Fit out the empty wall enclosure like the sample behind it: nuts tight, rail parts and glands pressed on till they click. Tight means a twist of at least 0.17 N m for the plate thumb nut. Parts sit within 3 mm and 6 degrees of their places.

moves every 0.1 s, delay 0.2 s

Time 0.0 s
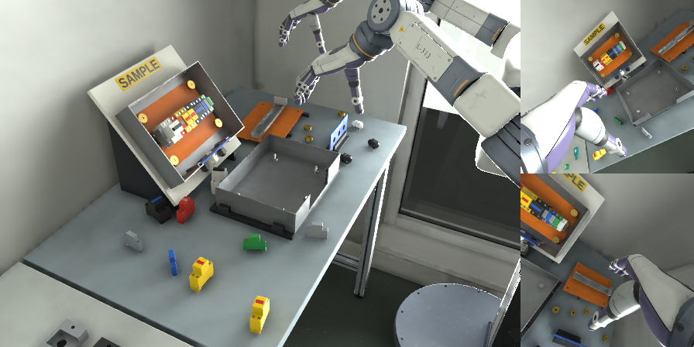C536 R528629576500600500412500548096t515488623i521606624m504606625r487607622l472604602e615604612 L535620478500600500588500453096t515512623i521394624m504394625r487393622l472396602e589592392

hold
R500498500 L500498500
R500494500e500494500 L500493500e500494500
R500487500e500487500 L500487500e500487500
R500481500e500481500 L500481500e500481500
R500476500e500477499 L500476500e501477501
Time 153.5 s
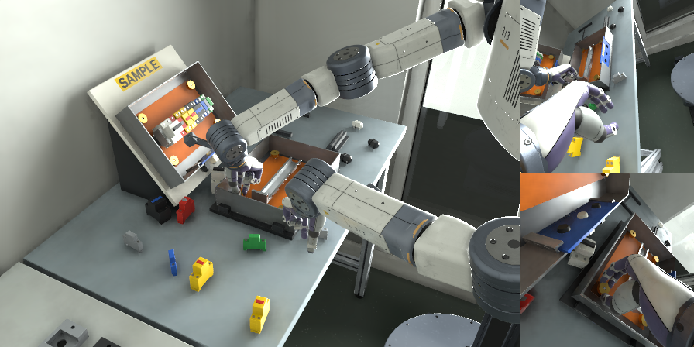C536 R486698504496599489541511591014t510535622i525564625m507562624r490542557l478541551e551620511 L524674436500600493500493400026t516474624i524432625m506432625r490460566l479461559e574610355

hold
hold
Rt514527488i496482494r500501500
hold
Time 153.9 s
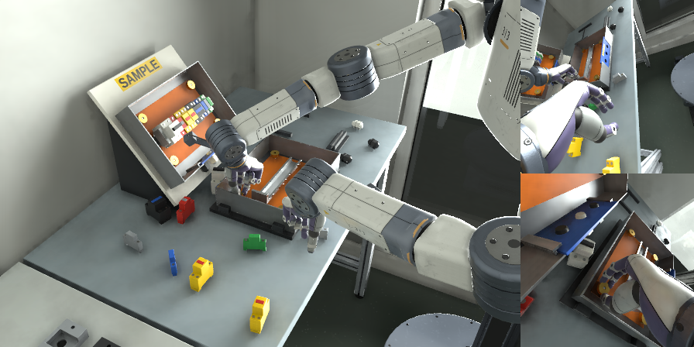C536 R486698504496599489541511590014t510535622i525564625m507562624r490542556l478542551e551619511 L524674436500600493500493400026t516474624i524432625m506432625r490460566l479461559e574610355

hold
Rt515527488i496481493
R500501500500498500500t509516495i497489497m499492497
R500501501500493500500t501502500i499499500m500499500
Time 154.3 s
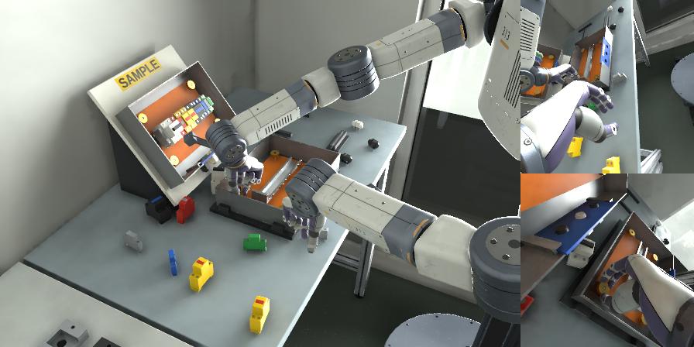C536 R486698504496599489541511591014t511535623i525564625m507562624r490543556l478542551e551619511 L524674436500600493500493400026t516474624i524432625m506432625r490460566l479461559e574610355

R500501502500488500500t499498500i500502500m500502500
R500501502500485500500t500497500i500504500m501504500
R500500501500484500500
R500500500500484500500e498497520
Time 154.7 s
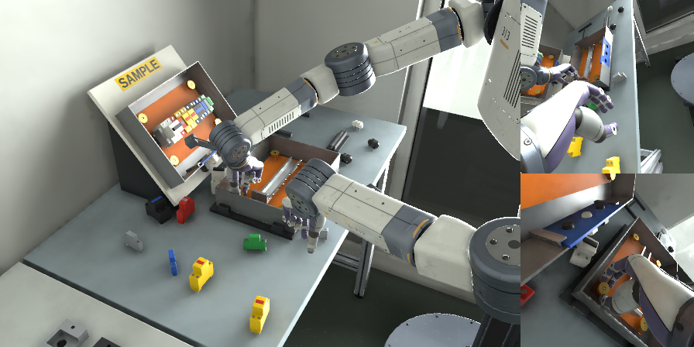C536 R487698504497599489529511595018t511532623i525566626m506564625r490543556l478542551e551620518 L524674436500600493500493400026t516474624i524432625m506432625r490460566l479461559e574610355

R500500500500484500500t500499500
R499500501500483500500m500499500
R500500500500486500500t501497500i499499500m499500500r500498503l501498502
R500500500500493500500t502497501r500499503l500499502
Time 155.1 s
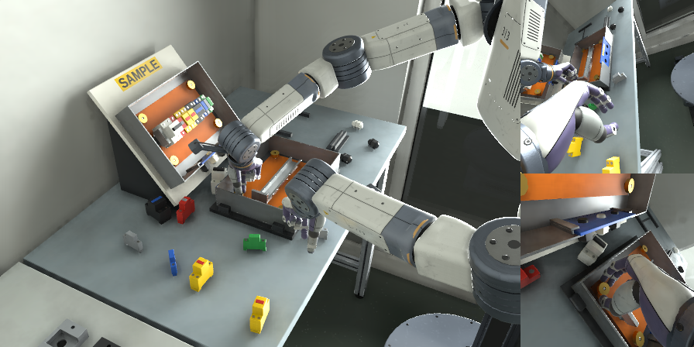C536 R487698504500599489503511599023t511530623i525568626m507566625r490543556l478542551e550620528 L524674436500600493500493400026t516474624i524432625m506432625r490460566l479461559e574610355

Rt502498501m500501500l500499502
Rt502498501r500497504l500499505
Rr500497504
Rt502505500i499494499m500496500r500499506l501499505
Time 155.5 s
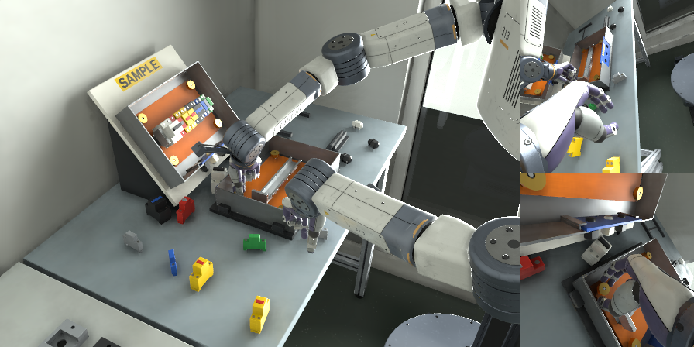C536 R487698504501599489496511599025t513527624i524568626m506567625r490542559l478540554e550620530 L524674436500600493500493400026t516474624i524432625m506432625r490460566l479461559e574610355

Rt501505500
R500500499t501505500i500499500m500496500
Rt500499500m500496500
R500500498t501504499i499497499m500498499
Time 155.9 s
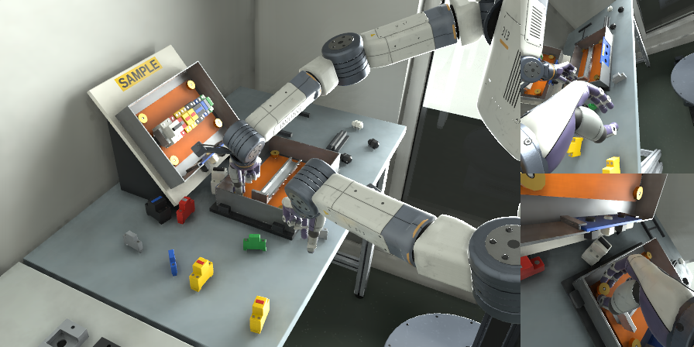C536 R487698504501599489497511599019t515531624i524566626m507564625r490540566l479539560e550620530 L524674436500600493500493400026t516474624i524432625m506432625r490460566l479461559e574610355

Rt502516495i498491497m499493497r500501498l500500498
R500500499500502500500t503526490i498485495m499488494r500500497
R500500499500507500500t504531487i498482494m499484493r500500497l501500497
R500500499500511500500t503523491i498486496m500488495r500500497
R500499499499513500500t504520493i498488497m500490496r500500497l501501497
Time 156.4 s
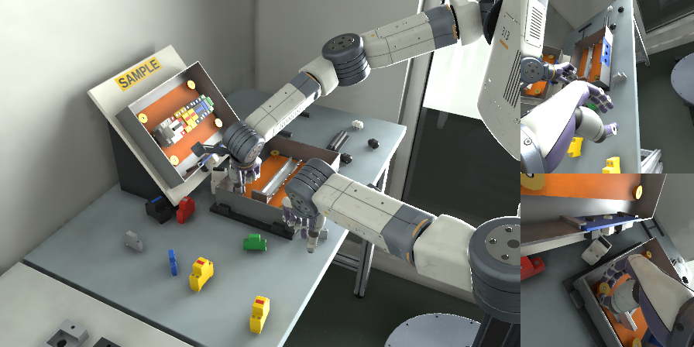C536 R487698504500599489501511599015t514533624i524564625m506562624r490540563l479539557e550620528 L524674436500600493500493400026t516474624i524432625m506432625r490460566l479461559e574610355

R500500499499513500500t505523491i497487496m499488495r500500497
R500500499500513500500t506527489i497485495m499486494r500500497l500500498
R500500499500513500500t508529487i497484494m499485493r500501497l500500498
R501500498500513500500l500500498
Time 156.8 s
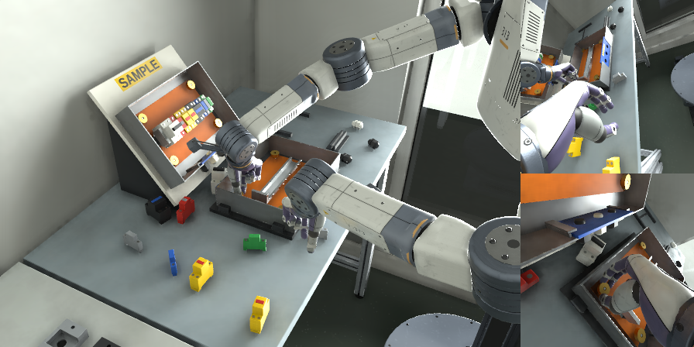C536 R486698504498599489517511598015t511533624i524564625m506563625r490540560l479540555e550620524 L524674436500600493500493400026t516474624i524432625m506432625r490460566l479461559e574610355

R501500498500511500500t510529487m498484493r500501498l500501498
R501500499500508500500
R501500499500506500500t512528488r499501499l500501499
R500500500500505500500t512527488m500487494l500501499
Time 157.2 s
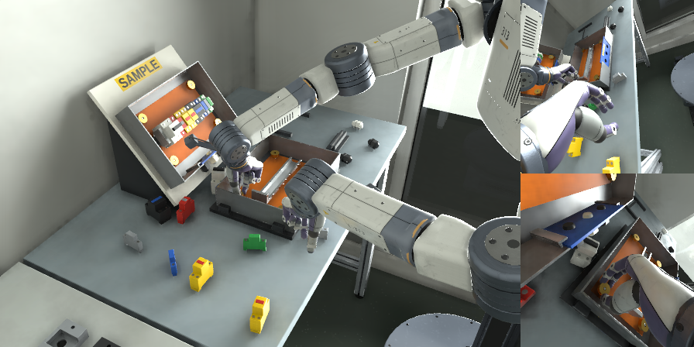C536 R486698504496599490533511594014t510534623i525563625m506563625r490541557l479540552e551620517 L524674436500600493500493400026t516474624i524432625m506432625r490460566l479461559e574610355

R500499500500505500500
R500499500500505500500t513526489m501489495r500502499
R500500500499504500500
Rt514525490
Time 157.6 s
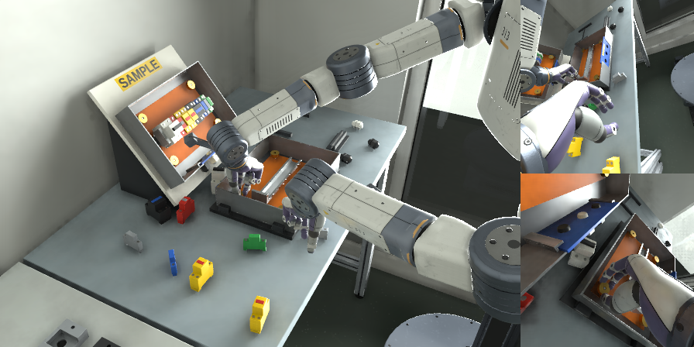C536 R486698504496599490539511591012t510535623i525563625m505561624r490542557l478541551e551620513 L524674436500600493500493400026t516474624i524432625m506432625r490460566l479461559e574610355

R500500500500501500500
Rt514524490i496485495m500490495
hold
Rt514524490
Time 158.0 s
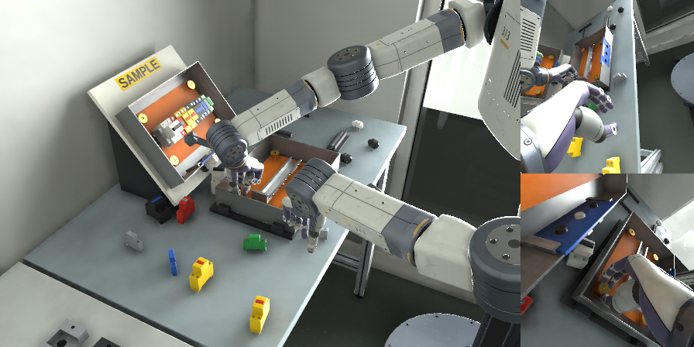C536 R487698504495599490541511590013t510534623i525564625m506561624r490543556l478542551e551620511 L524674436500600493500493400026t516474624i524432625m506432625r490460566l479461559e574610355

hold
hold
R499500500
Rt515524490i496484494
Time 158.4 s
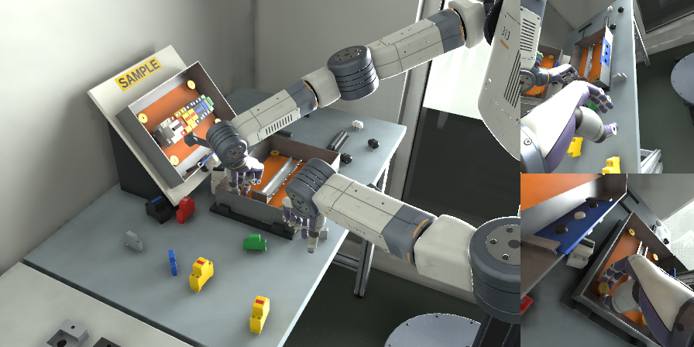C536 R487698504495599490541511590013t511534623i525564625m506561624r490543556l478542551e551620511 L524674436500600493500493400026t516474624i524432625m506432625r490460566l479461559e574610355

R499500500500499500500t510515495i497490497m500494498
R499500501500493500500t501503500i500498500m500499500
R499500502499488500500t499498500i500501500m500501500
R499500502499485500500t500496500i500503500m500503500
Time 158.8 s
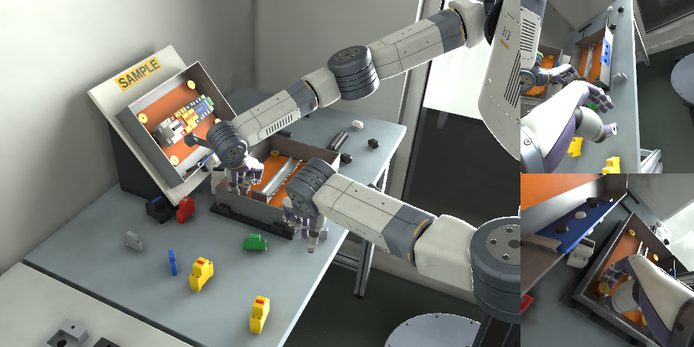C536 R487698504496599490537511592015t511534623i525565626m506562625r490543556l478542551e551620514 L524674435500600493500493400026t516474624i524432625m506432625r490460566l479461559e574610355

R499500502500484500500t500496500i500504500m500504500e498498523
R499500501500483500500t500497500
R500500500500483500500i500501500
R501501500500483500500t502497500i499499500r500498503l500500503
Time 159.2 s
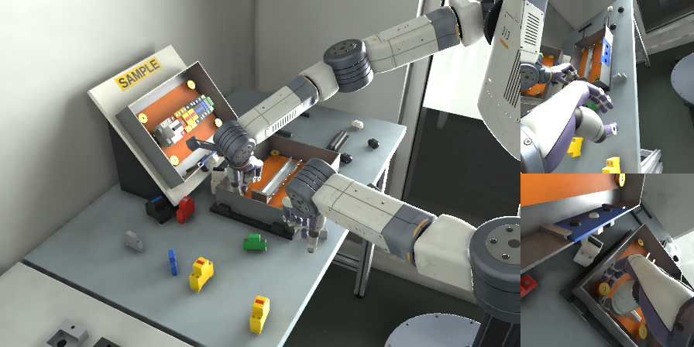C536 R486698504498599489518511598023t511530624i525569626m506565625r490543556l478541551e551620522 L524674436500600493500493400026t516474624i524432625m506432625r490460566l479461559e574610355

R500500501500486500500l500499503
R500500501r500498503l500500503
Rt501499500l500500502
Rt502500500m500501500r500500502
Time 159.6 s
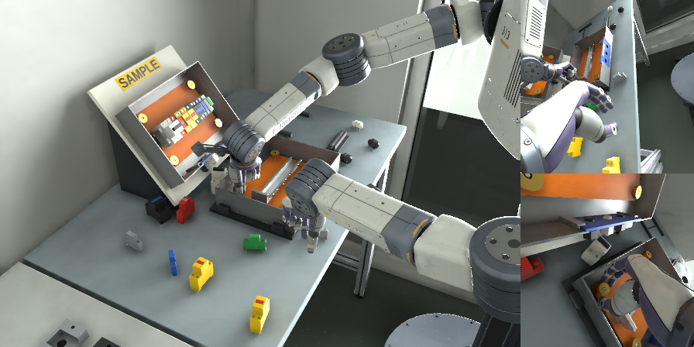C536 R487698504500599489497511599026t512527624i524568626m506566625r490541559l478541553e551620530 L524674436500600493500493400026t516474624i524432625m506432625r490460566l479461559e574610355

Rt502500501r500500502l501498503
Rt502508501i500493500m500496501r500499506l501498505
R500500499t501509501
Rt500505500i500493499m500495500
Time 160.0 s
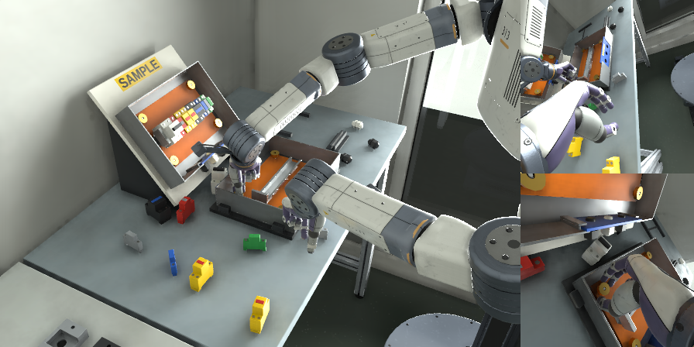C536 R487698504500599489497511599026t514527624i524568626m506567625r490541561l478540557e551620530 L524674436500600493500493400026t516474624i524432625m506432625r490460566l479461559e574610355

R500500498t500504499i499495499m500498499
Rt502515495i498489497m500493497r500501498l500500498
Rt503525490i497484495m500489495r500500497l501500497
R500500499500501500500t503526490i497483494m500488495r500500497
R500500499500506500500t503524491r500500497l501501497
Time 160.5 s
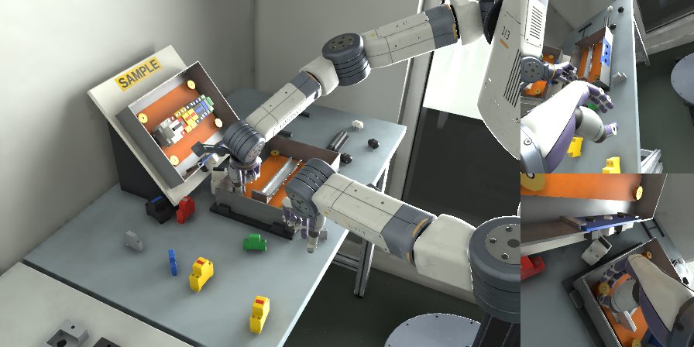C536 R487698504500599489497511599016t515533624i525565626m506562625r490540564l479539558e551620530 L524674436500600493500493400026t516474624i524432625m506432625r490460566l479461559e574610355

R500500499499511500500t503523491r500500497
R500500499499513500500t504522491m499490495r500500497l500500498
R500500499500513500500i497485495r500500497l500500498
R500500498500513500500t506522492l500501498
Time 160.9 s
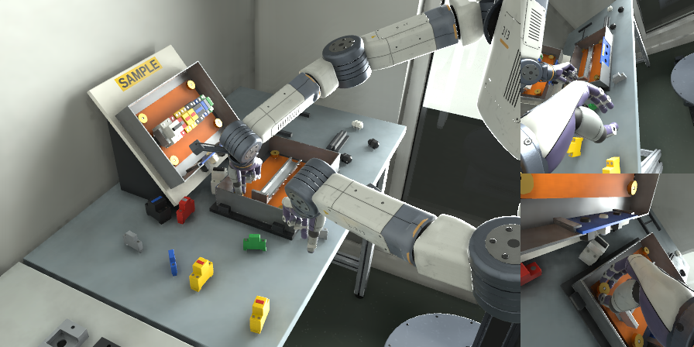C536 R487698504499599489507511599015t513533624i525564626m506562625r490540561l479540555e551620528 L524674436500600493500493400026t516474624i524432625m506432625r490460566l479461559e574610355

R500500498500513500500t507524491r500501498l500501498
R501500499500513500500t508524491i497485495m500488495r500501498l500501498
R501500499500512500500
R501500499499509499500t510524491m499487495r500501499l500501499
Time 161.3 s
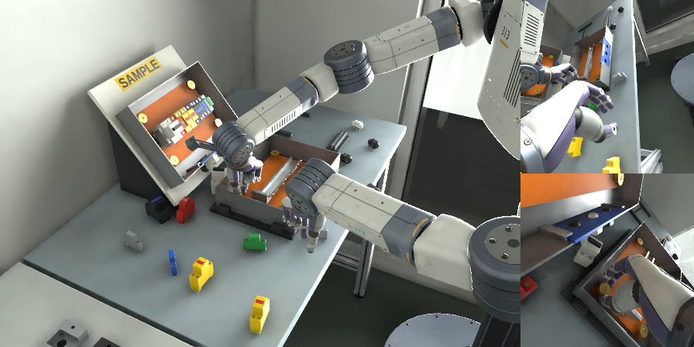C536 R486698504497599489525511596015t510533624i525563626m506563625r490541558l478541553e551620521 L524674436500600493500493400026t516474624i524432625m506432625r490460566l479461559e574610355

R501499498499506499500
R500499498500505500500t512524491r499501499
R500500499500505500500
R500500499500505500500t513522492m501491496r500501499
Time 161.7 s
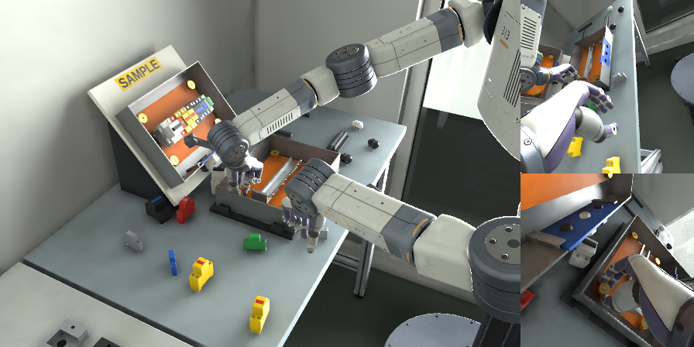C536 R486698504496599490537511592013t510534624i525563626m505561625r490542556l478542551e551620514 L524674436500600493500493400026t516474624i524432625m506432625r490460566l479461559e574610355

R500500499500504500500
hold
hold
Rt514521492i496486495
